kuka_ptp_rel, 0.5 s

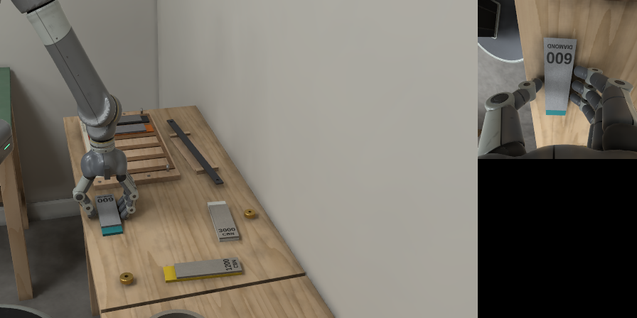R joints -13 21 -11 132 2 31 -36, 448 22 23, 1 1 -100, 92 39 1, 57, tips 0 -42 175, 30 39 178, 0 39 178, -30 39 178. Torso joints 750. Base. Camera 871 -1307 911, -6 88 -47, 100 9 4

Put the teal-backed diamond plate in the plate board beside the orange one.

GRIP(44.3)
SET_thumb({thumb_x 0.0, thumb_y 6.0, thumb_z -0.1})
SET_index({index_x 0.0, index_y -2.6, index_z 0.0})
SET_middle({middle_x 0.0, middle_y -7.4, middle_z 0.0})
SET_ring({ring_x 0.0, ring_y -7.3, ring_z -0.2})
